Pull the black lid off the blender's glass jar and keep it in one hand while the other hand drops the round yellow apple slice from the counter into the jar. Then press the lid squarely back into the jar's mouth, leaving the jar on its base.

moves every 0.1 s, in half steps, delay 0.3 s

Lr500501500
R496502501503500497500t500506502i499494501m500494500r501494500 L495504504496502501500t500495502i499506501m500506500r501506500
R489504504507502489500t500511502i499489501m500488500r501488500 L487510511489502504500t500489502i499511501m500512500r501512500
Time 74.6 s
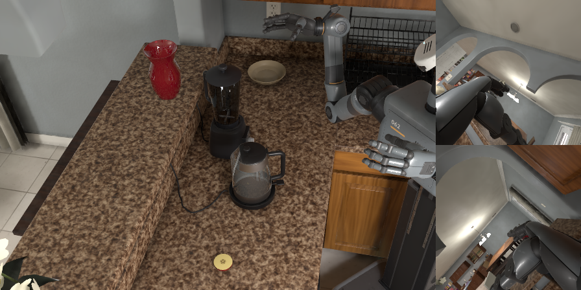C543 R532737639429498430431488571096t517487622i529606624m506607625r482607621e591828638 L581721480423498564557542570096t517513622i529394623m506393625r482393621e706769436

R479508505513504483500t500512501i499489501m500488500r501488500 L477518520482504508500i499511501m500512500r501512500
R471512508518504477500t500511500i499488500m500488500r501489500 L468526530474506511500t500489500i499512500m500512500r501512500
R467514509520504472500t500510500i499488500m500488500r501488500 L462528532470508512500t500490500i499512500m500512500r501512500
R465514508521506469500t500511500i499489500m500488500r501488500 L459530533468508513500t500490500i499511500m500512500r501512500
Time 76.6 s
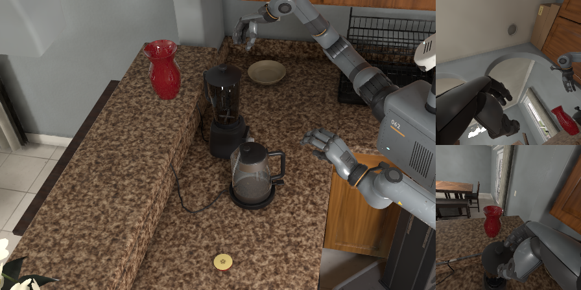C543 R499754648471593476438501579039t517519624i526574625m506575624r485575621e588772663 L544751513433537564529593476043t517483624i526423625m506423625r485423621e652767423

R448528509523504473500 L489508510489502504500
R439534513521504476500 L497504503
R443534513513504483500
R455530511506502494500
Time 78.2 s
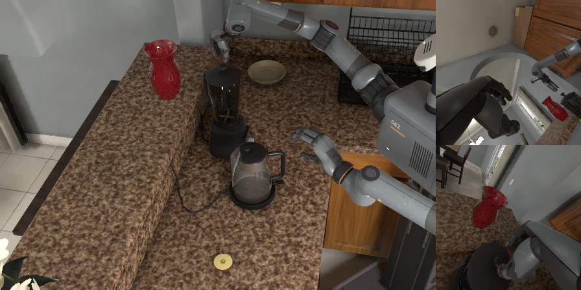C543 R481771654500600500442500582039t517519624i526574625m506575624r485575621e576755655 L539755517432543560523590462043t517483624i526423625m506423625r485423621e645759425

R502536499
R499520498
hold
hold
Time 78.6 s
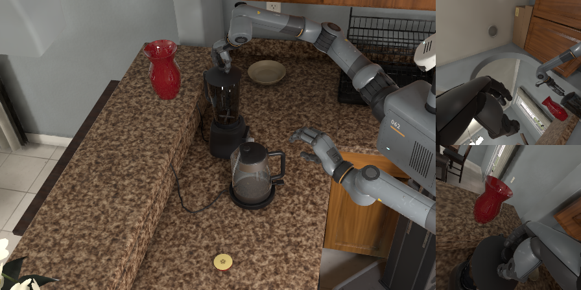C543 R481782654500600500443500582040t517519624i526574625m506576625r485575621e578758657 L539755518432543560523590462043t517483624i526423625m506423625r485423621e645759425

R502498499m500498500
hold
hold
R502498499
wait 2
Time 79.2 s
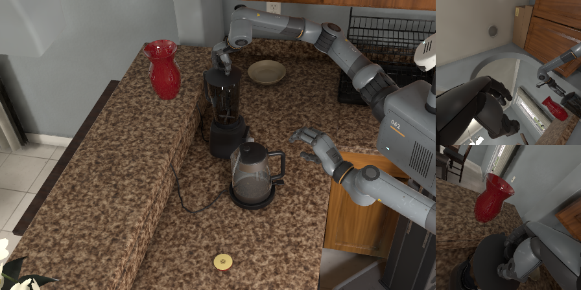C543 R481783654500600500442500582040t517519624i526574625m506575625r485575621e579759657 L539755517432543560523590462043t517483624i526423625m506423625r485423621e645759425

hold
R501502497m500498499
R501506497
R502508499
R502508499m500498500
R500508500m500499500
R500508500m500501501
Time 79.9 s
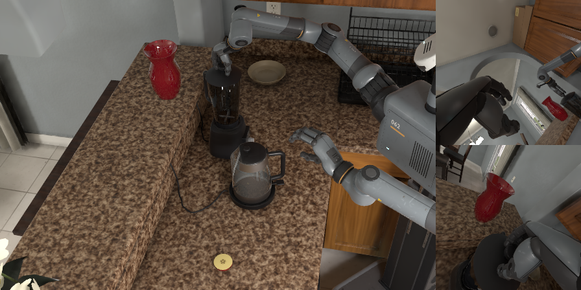C543 R482784654500600500442500582039t517519624i526574625m506575624r485575621e579759657 L539755518432543560523590462043t517483624i526423625m506423625r485423621e645759425

R500510500
R500500500m500502501
hold
hold
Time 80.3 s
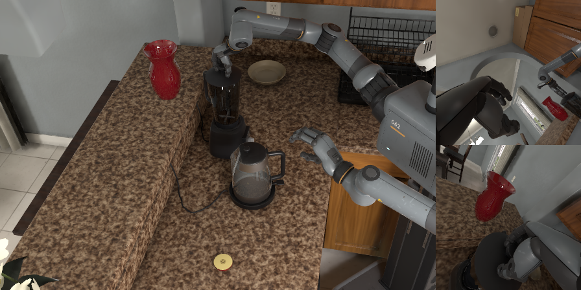C543 R482785654500600500442500582039t517519624i526574625m506573624r485575621e579759658 L540755517432543560523590462043t517483624i526423625m506423625r485423621e645759425

hold
hold
hold
Rt500506500i500495500m500495500r500495500
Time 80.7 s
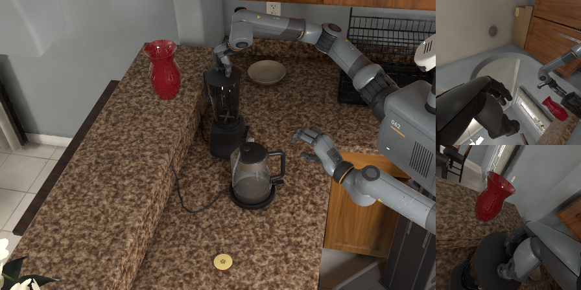C543 R482785654500600500443500582039t517519624i526574625m506574624r485575621e579759658 L539755517432543560523590462043t517483624i526423625m506423625r485423621e645759425

hold
Rt500506500i500495500m500495500r500495500
Rt500505500i500495500m500495500r500494500
Rt500505500i500495500m500495500r500495500
Rt500504500i500495500m500495500r501494500
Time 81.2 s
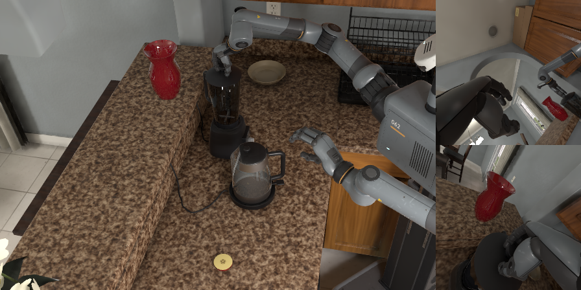C543 R482785654500600500443500582030t517524624i526570625m506571625r485570621e579759658 L539755517432543560523590462043t517483624i526423625m506423625r485423621e645759425

Rt500505500i500499500m500495500r501494500
Rt500505500m500495500r501494500
Rt500505500m500500501r501494500
Rt500505500m500501500r501494500
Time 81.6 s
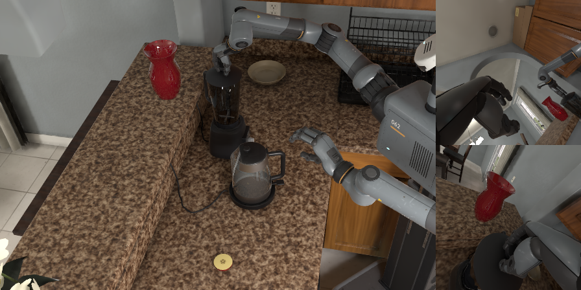C543 R482784654500600500443500582020t517530624i525565625m506566625r486563621e579759658 L539755517432543560523590462043t517483624i526423625m506423625r485423621e645759425

Rt500502499i500498499m500499499r500500499
Rt500508497i499493498m500495498
Rt501514495i499490497m500492498
Rt502516494i499490497m500492498
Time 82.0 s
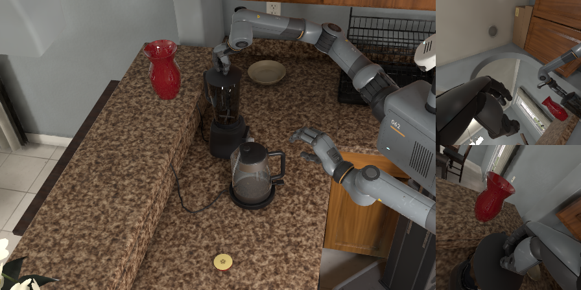C543 R482785654500600500443500582016t517534624i525566625m506567625r487557621e579759658 L539755517432543560523590462043t517483624i526423625m506423625r485423621e645759425

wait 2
R503496497501500502500t501514495
R503492497502500506500
R503490497505500509500
R505486496506500511500
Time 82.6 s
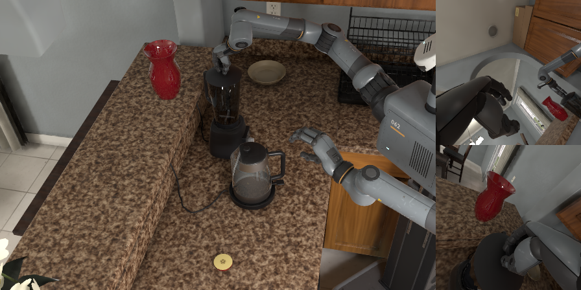C543 R482785654500600501442499582011t517537623i525563624m506565624r486559620e579759658 L539755517432543560523590462043t517483624i526423625m506423625r485423621e645759425

R507484496505500509500
R507484496507500508500
R505486496t501511497i500494499
R500484500t501508497i500496499m500494498
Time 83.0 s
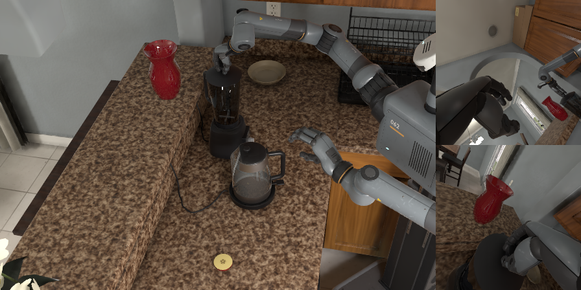C543 R482784654494600504443493582011t517537623i525563624m506565624r486559620e581761659 L539755518432543560523590462043t517483624i526423625m506423625r485423621e645759425

R497480503496500495500t501510497i500494499m500493498
R495480504492500490500t502512496i499493498
R496486501t502514495i499492497m500493497
R500494500
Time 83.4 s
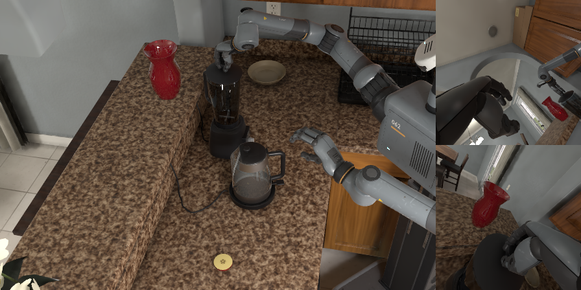C543 R482780653492599507443490581011t517536623i525563624m506565624r486559620e580760659 L540755517432543560523590462043t517483624i526423625m506423625r485423621e645759425

R504498499500500500500i499493498
hold
hold
hold
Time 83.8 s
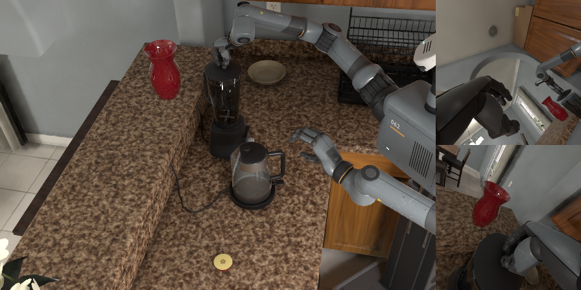C543 R482778654496600503442495582010t517537622i525562623m506565624r486559620e579759658 L539755517432543560523590462043t517483624i526423625m506423625r485423621e645759425

R498500501
R498502501
R500500500
hold
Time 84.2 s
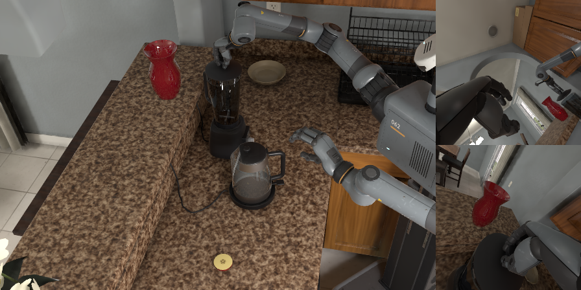C543 R482778653496600503442495582011t517537622i525562624m506565624r486559620e579759658 L539755518432543560523590462043t517483624i526423625m506423625r485423621e645759425

hold
hold
R501476497498498501500
R505454490497496499500
R513446464496488499500
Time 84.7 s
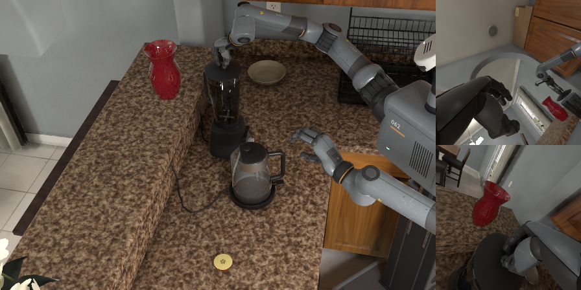C543 R482778654496600503442495582011t517537622i525562624m506565624r486559620e579759658 L539755517432543560523590462043t517483624i526423625m506423625r485423621e645759425

R521450438492476501500t501513496m500492497
R526468421490468501500
R529488412488466502500
R528498410487466500500
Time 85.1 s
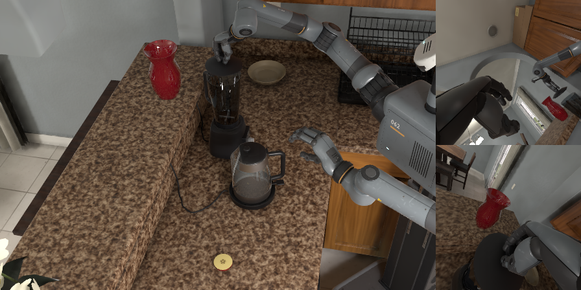C543 R484768646496600499434498576011t517537622i525562624m506565624r486559620e578758657 L539755517432543560523590462043t517483624i526423625m506423625r485423621e645759425

R528498410487466500500
R528498410485464501500e506508504
R528498410485464501500e505500502
R528498410487464500500e500500500
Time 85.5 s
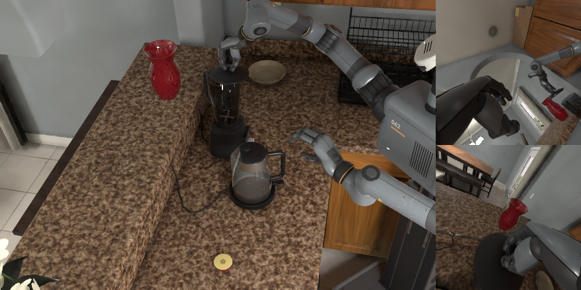C543 R490766626496599489417503556011t517537623i525562624m506565624r486559620e579761658 L539755518432543560523590462043t517483624i526423625m506423625r485423621e645759425

R528498408485464501500
R528498408485464501500
R526498409485464501500
R526498409485464501500
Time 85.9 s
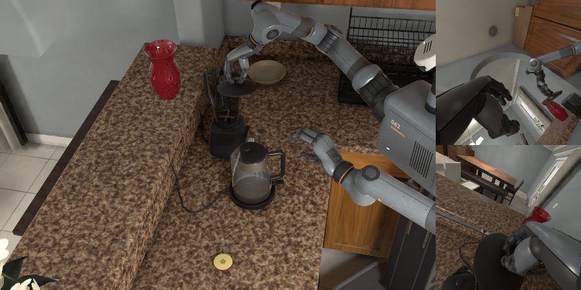C543 R496765606499598478405506531011t517537623i525562624m506565624r486559620e579761658 L539755517432543560523590462043t517483624i526423625m506423625r485423621e645759425

R528498408487464500500
R528498408485466501500
R527500406485466501500
R527498406485464501500
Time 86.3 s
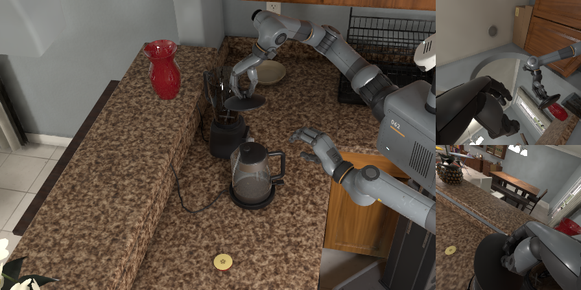C543 R502764585506595470400507504011t517537623i525562624m506565624r486559620e576760656 L539755518432543560523590462043t517483624i526423625m506423625r485423621e645759425

R526498409485464501500
R526500409485464501500
R526500409485464501500 L500500500
R525498411485466501500 L496504506
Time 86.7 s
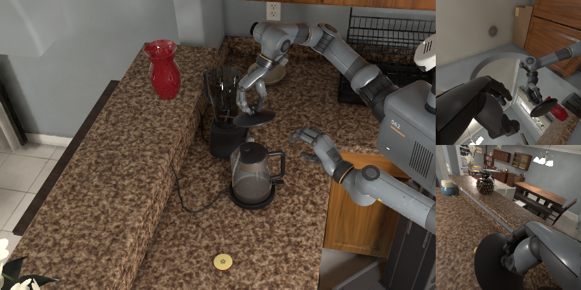C543 R508764565514592463403505477011t517537623i525562624m506565624r486559620e573756654 L539755517432543560523590462043t517483624i526423625m506423625r485423621e645759425

R523498418487470500500 L487508513
R516500435490476501500 L476516521
R508500457492484501500 L465520529e455516511
R503500478 L463524534e450518515
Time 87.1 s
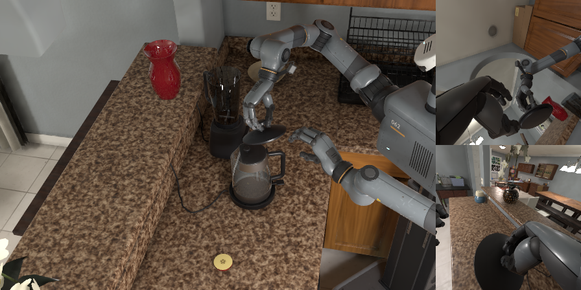C543 R515763545523588459412501452011t517537623i525562624m506565624r486559620e569749648 L538756519432543560523590462043t517483624i526423625m506423625r485423621e643760425

R501500496497498499500 L463522534e451522517
R501500502 L468520530e457520517
L477516525e463516515
L487508513e480508509
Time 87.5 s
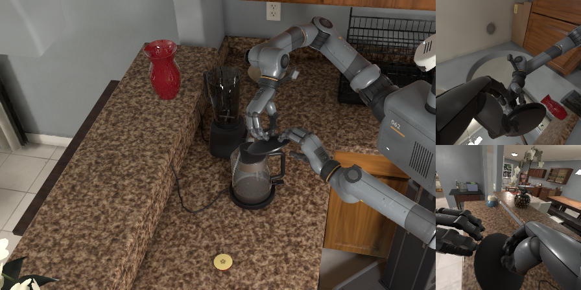C543 R516763539526587458416499446011t517537623i525562624m506565624r486559620e568746646 L530761525433543560523589462043t517483624i526423625m506423625r485423621e632764429

Le492506503
Le500500500
Lt500496500i500503500m500503500r500503500
Lt500494500i500505500m500505500r500505500
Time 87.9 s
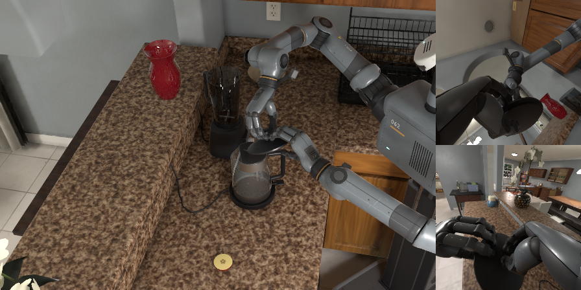C543 R516763539526587458416499446011t517537623i525562624m506565624r486559620e568746646 L526764529432543560523589462043t517483624i526423625m506423625r485423621e628767431

L501500502501500502500m500505500r500505500
Rt500512496 Lt500496500i500505500m500505500r500505500
Lt500496500i500505500m500505500r500505500
Lt500496500i500505500m500505500r500505500
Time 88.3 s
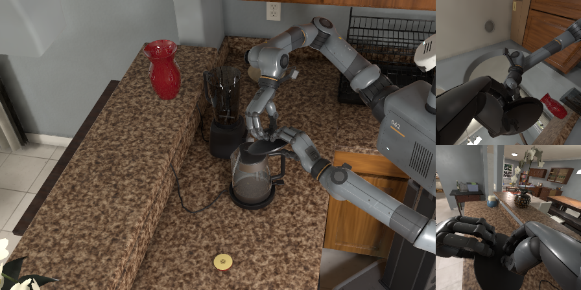C543 R516763539526587458416499446011t517537623i525562624m506565624r486559620e568746646 L527763529432542560522590462034t517478624i526427625m506427625r485427621e628767431

Lt500496500i500505500m500505500r500505500
Lt500496500i500505500m500505500r500505500
Lt500496500i500505500m500505500r500505500
Lt500496500i500505500m500503500r500505500
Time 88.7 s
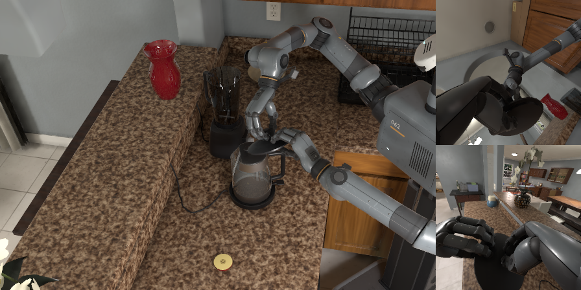C543 R516763539526587458416499446011t517537623i525562624m506565624r486559620e568746646 L527763529432542560522590462024t517474624i525433625m506433625r486433621e628767431

Lt500496500i500500499m500500499r500505500
Lt500498499i500502499m500502499r500505500
Lt501491497i500506498m500504498
Lt502485495i499510497m500507498
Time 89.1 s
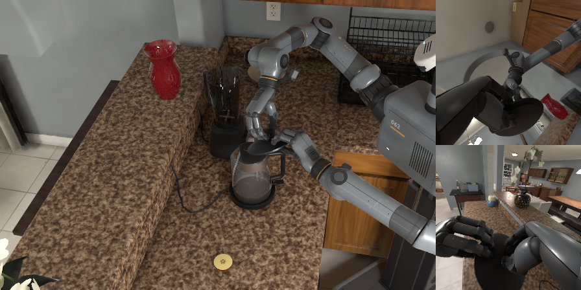C543 R516763539526587458416499446011t517537623i525562624m506565624r486559620e568746646 L527763529432542560522590462018t517471624i525437625m506436625r486439621e628767431

Lt502483495i499511497r500504499
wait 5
Rt501506498i500496499m500495498
Rt499500500i500499500m500499500
Rt500499500i500501500m500501500r500501500
Rt500499500i500502500m500502500r500502500
Rt500498500i500502500m500503500r500503500
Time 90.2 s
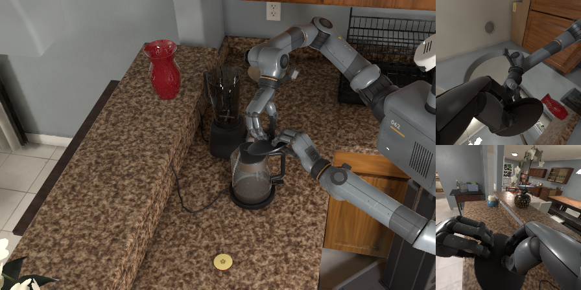C543 R516763539526587458416499446013t516535623i525563624m506565624r486559620e568746646 L527763529432542560522590462015t517469623i525438624m506438624r486442621e628767431

Rt500498500i500502500m500503500r500504500
Rt500487500i501509500m500509500r499511500
Rt500486501i501513500m500512500r499512500
Ri501510500m500511499
Ri500502500m500504500r500505501
